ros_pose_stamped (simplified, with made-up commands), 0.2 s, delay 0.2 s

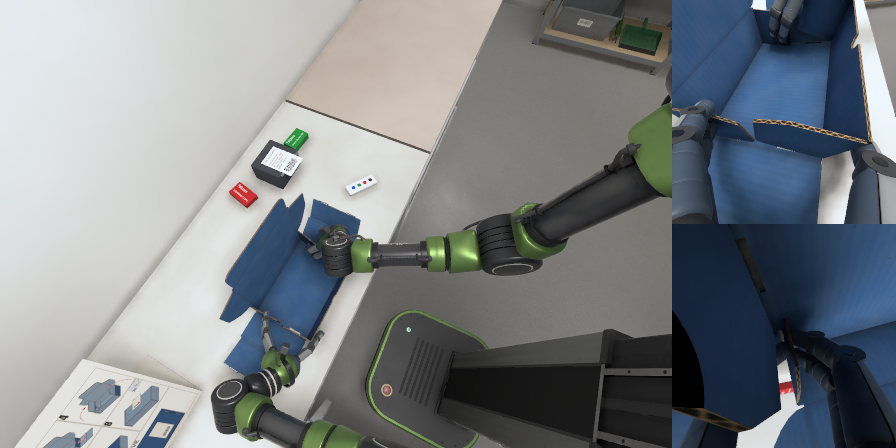R 555 -133 31, 55 3 -83, 17 98 15, 0, tips 0 -2 142, 12 11 147, -12 12 149. L 500 101 47, 25 -81 -53, -96 -15 -24, 126, tips 0 75 145, 12 -76 146, -12 -76 146. Base. Camera 323 132 903, 21 -37 -91, -90 -43 -4
right_pose: {position: {x: 0.5552, y: -0.1333, z: 0.0310}, orientation: {x: 0.101, y: 0.952, z: 0.046, w: 0.286}}
right_gripper: {position: 0.0000}
right_thumb: {thumb_x: 0.0000, thumb_y: -0.0017, thumb_z: 0.1418}
right_index: {index_x: 0.0115, index_y: 0.0112, index_z: 0.1465}
right_middle: {middle_x: -0.0115, middle_y: 0.0120, middle_z: 0.1487}
left_pose: {position: {x: 0.5000, y: 0.1011, z: 0.0474}, orientation: {x: 0.624, y: -0.612, z: 0.429, w: 0.230}}
left_gripper: {position: 0.1261}
left_thumb: {thumb_x: 0.0000, thumb_y: 0.0754, thumb_z: 0.1455}
left_index: {index_x: 0.0115, index_y: -0.0758, index_z: 0.1457}
left_middle: {middle_x: -0.0115, middle_y: -0.0762, middle_z: 0.1460}
base: {forward: 0.0000, left: 0.0000, turn_left: 0.000}

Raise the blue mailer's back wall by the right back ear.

right_pose: {position: {x: 0.5558, y: -0.1347, z: 0.0284}, orientation: {x: 0.094, y: 0.977, z: 0.053, w: 0.185}}
right_thumb: {thumb_x: 0.0000, thumb_y: 0.0155, thumb_z: 0.1315}
right_index: {index_x: 0.0115, index_y: -0.0088, index_z: 0.1365}
right_middle: {middle_x: -0.0115, middle_y: -0.0075, middle_z: 0.1407}
left_pose: {position: {x: 0.5021, y: 0.0895, z: 0.0462}, orientation: {x: 0.682, y: -0.551, z: 0.428, w: 0.220}}
left_thumb: {thumb_x: 0.0000, thumb_y: 0.0753, thumb_z: 0.1455}
left_index: {index_x: 0.0115, index_y: -0.0709, index_z: 0.1479}
left_middle: {middle_x: -0.0115, middle_y: -0.0700, middle_z: 0.1481}
base: {forward: 0.0001, left: 0.0002, turn_left: 0.000}
